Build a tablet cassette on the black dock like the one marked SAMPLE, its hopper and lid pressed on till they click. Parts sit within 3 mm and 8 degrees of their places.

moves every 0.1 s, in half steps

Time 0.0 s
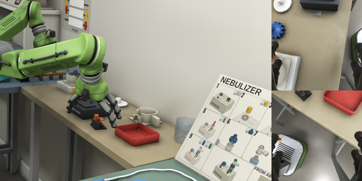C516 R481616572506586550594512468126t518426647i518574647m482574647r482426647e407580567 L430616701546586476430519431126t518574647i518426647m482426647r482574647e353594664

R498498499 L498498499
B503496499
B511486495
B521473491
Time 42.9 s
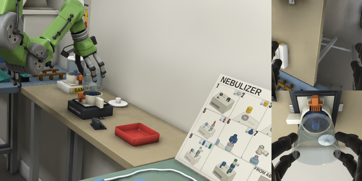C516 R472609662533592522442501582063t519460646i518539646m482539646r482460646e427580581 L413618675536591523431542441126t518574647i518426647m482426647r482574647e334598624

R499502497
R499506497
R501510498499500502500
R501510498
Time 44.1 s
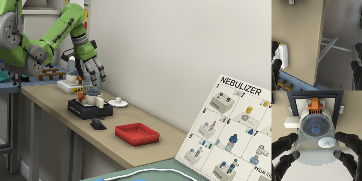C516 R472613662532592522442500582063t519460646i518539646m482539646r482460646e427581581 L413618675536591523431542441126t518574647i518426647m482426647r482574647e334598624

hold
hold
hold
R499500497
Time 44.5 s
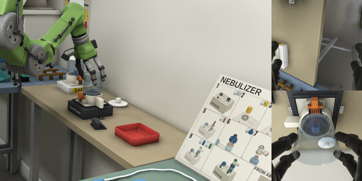C516 R472612662532592522442501582063t519460646i518539646m482539646r482460646e427581581 L413618675536591523431542441126t518574647i518426647m482426647r482574647e334598624

hold
R499496497
R500492496
R500492496497500501500i501457485m501459487r501542486
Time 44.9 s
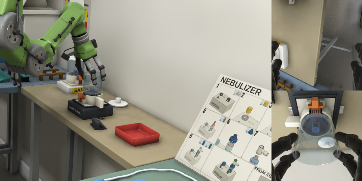C516 R472612662532592522442501582063t519460646i518539646m482539646r482460646e427581581 L413618675536591523431542441126t518574647i518426647m482426647r482574647e334598624

R500496496i501457485m501459487r501542486
R499502497i501457485m501459487r501542486
R499506497i501457485m501459487r501543486
R499508497i501457485m501459487r501543486
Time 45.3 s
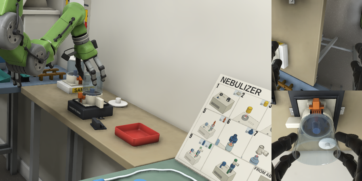C516 R472613662531593521442501582063t519460646i518539646m482539646r482460646e427581581 L413618675536591523431542441126t518574647i518426647m482426647r482574647e334598624

R499508497i501457485m501459487r501542486
R499512497i501457485m501459487r501542486
R499516497i501457486m501459487r501542487
Ri501458486m501459487r501542487
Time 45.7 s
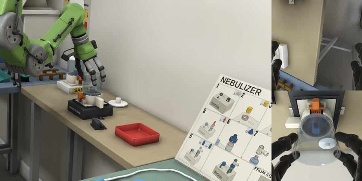C516 R472613662532592521442502582063t519460646i518539646m482539646r482460646e427581581 L413618675536591523431542441126t518574647i518426647m482426647r482574647e334598624

R501500498500500500500i501458486m501459487r501542487
Ri501457486m501459487r501542487
Ri501458486m501459487r501542487
Ri501458486m501459487r501542487
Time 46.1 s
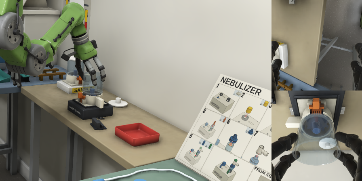C516 R472613662532592521442502582063t519460646i518539646m482539646r482460646e427581581 L413618675536591523431542441126t518574647i518426647m482426647r482574647e334598624

Ri501458486m501459487r501542487
Ri501458486m502459487r501542487
R499500497501500503500i502457486m502459487r502542487
R499496497i502457486m502459487r502542487
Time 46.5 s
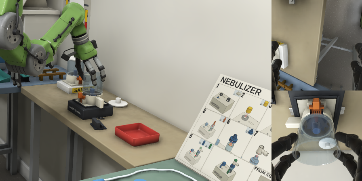C516 R472613662531593521442501582063t519460646i518539646m482539646r482460646e427581581 L413618675536591523431542441126t518574647i518426647m482426647r482574647e334598624

R501494498i502457486m502459487r502542487
R501494498502500501500i502458486m502459487r502542487
R499496497504500501500i502458486m502459487r502542487
R497502497i502458486m502459487r502542487
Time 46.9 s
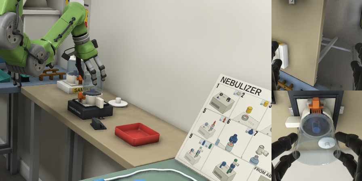C516 R472612662531593522442499582063t519460646i518539646m482539646r482460646e427581581 L413618675536591523431542441126t518574647i518426647m482426647r482574647e334598624

R499506497i502457486m502459487r502542487
R499508497i502457486m502459487r502542487
R498508499i502458486m502459487r502542487
R498508499i502458486m502459487r502542487
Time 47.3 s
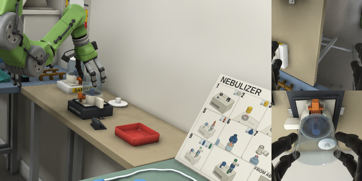C516 R472614662531593522442499582063t519460646i518539646m482539646r482460646e427582580 L413618675536591523431542441126t518574647i518426647m482426647r482574647e334598624

R498508499i502457486m502459487r502542487
Ri502457486m502459487r502542487
Ri502457486m502459487r502542487
R500508500i502457486m502459487r502542487
Ri502457486m502459487r502542487
R501510498i502457486m502459487r502542487
R501514498i502457486m502459487r502542487
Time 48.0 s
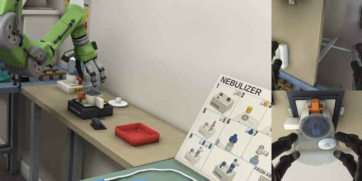C516 R472614662531592522442500582063t519460646i518539646m482539646r482460646e427582580 L413618675536591523431542441126t518574647i518426647m482426647r482574647e334598624

R499520497i502458486m502459487r502542487
R499526497i502458486m502459487r502542487
R501530498i502457486m502459487r502542487
R500530500
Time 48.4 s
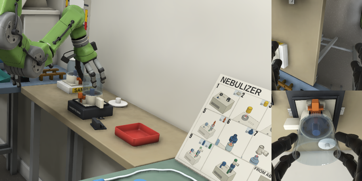C516 R472614662532592523442499582063t519460646i518539646m482539646r482460646e427582580 L413617675536591523431542441126t518574647i518426647m482426647r482574647e334598624

R500532500
hold
hold
R502502501t500521496i500469493m500470493r500531493
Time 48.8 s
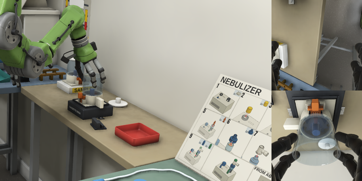C516 R472614662532592523442500582063t519460646i518539646m482539646r482460646e427582580 L412617675536591523431542441126t518574647i518426647m482426647r482574647e334598624

R500504500t500506499i500491499m500491499r500509499
R502506501t500499500i500501500m500501500r500499500
Rt500499500
Rt500499500i500502500m500502500r500499500
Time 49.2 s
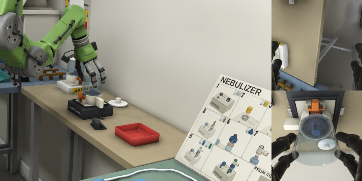C516 R472614662531592522442500582067t519458646i518541646m482541646r482457646e427582580 L413618675536591523431542441126t518574647i518426647m482426647r482574647e334598624

Rt500498500i500502500m500502500r500499500
Rt500494500i500506500m500506500r500495500
R500496500t500494500i500507500m500507500r500494500
R500472500t500496501i500505500m500505500r500496501
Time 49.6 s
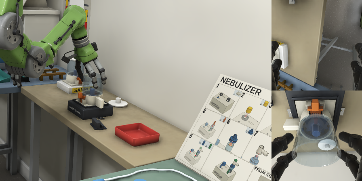C516 R472614662530593522442499582079t519452646i518547646m482547646r482453646e427582580 L413618675536591523431542441126t518574647i518426647m482426647r482574647e334598624

R502450501
R512446513
R524456528
R529468536
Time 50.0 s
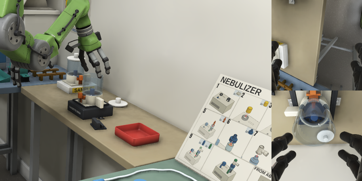C516 R475604666530593522442499582080t519451646i518548646m482548646r482452647e429578586 L413618675536591523431542441126t518574647i518426647m482426647r482574647e334598624

R528480534
R518490520
hold
hold
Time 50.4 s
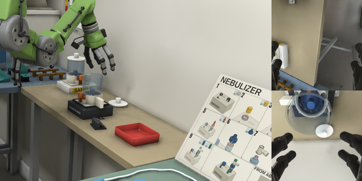C516 R479603670530593522442500582080t519451646i518548646m482548646r482452647e432576591 L413618676536591523431542441126t518574647i518426647m482426647r482574647e334598624

hold
hold
hold
R509488516500502500500t500507500i500494500m500494500r500505500
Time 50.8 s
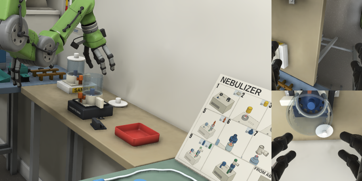C516 R479603670530593522442499582080t519452647i518548646m482548646r482452647e432576591 L413618675536591523431542441126t518574647i518426647m482426647r482574647e334598624

R522480534500504500500t500512500i500488500m500488500r500511500
R537490556501510498500t500512500i500487500m500487500r500511500
R546510572501516498500t500511500i500488500m500488500r500512500
R548534573501518496500t500502500i500496500m500496500r500504500
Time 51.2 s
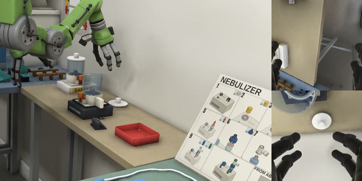C516 R487602682533593519449500586052t519466647i518534646m482534646r482464647e437572602 L413618675536591523431542441126t518574647i518426647m482426647r482574647e334598624

R543556563501516496500t500512498i500483497m500483497r500518497
R536582547503516497500t500504500i500497500m500497500r500504500
R531596533504518495500t500508499i500490499m500490499r500511498
R525602520504518495500t500498501i500504502m500504502r500497501
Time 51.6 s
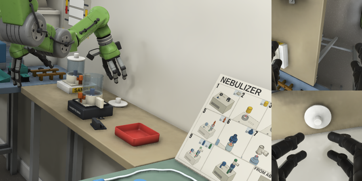C516 R495620692537592514461502592037t519473646i518526646m482526646r482474646e441572612 L413618675536591523431542441126t518574647i518426647m482426647r482574647e334598624

R519596511504514495500i500503501m500503501
R512578507
R506554502
R503526499503500499500
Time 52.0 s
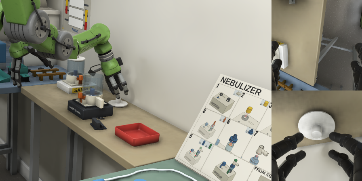C516 R498634694539591513465501594043t519470647i518529647m482530647r482471647e442575614 L413618675536591523431542441126t518574647i518426647m482426647r482574647e334598624

Rr500499500
hold
hold
R503506499503500499500t500503500i500497500m500497500r500503500
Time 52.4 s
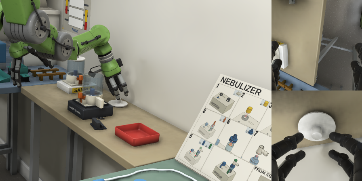C516 R498634694540591514465501594043t519470647i518529647m482530647r482470647e442575614 L413618675536591523431542441126t518574647i518426647m482426647r482574647e334598624

R506512500t500505500i500495500m500495500r500505500
R508516501503500497500i500495500m500495500
R510514502t500505500i500495500m500495500r500505500
R506514500t500505500i500495500m500495500r500505500
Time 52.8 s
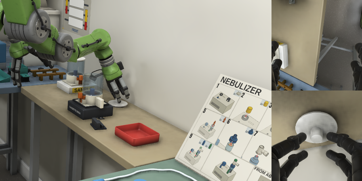C516 R500638694541590515465500594031t519476647i518524647m482524647r482476647e443576614 L413618675536591523431542441126t518574647i518426647m482426647r482574647e334598624

R504508500t500505500i500495500m500495500r500505500
R501506498t500505500i500495500m500495500r500505500
Rt500505500i500495500m500495500r500505500
Rt500505500i500495500m500495500r500505500
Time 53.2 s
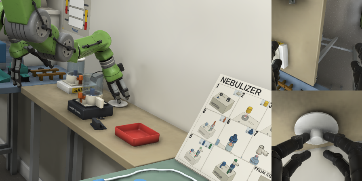C516 R500639695541590515465500594020t519482647i518518647m482518647r482481647e443576614 L413618675536591523431542441126t518574647i518426647m482426647r482574647e334598624

Rt500505500i500495500m500495500r500505500
Rt499500500i500499500m500495500r500505500
Ri500500499m500495500r500505500
Rt500499499i500500499m500495500r500505500
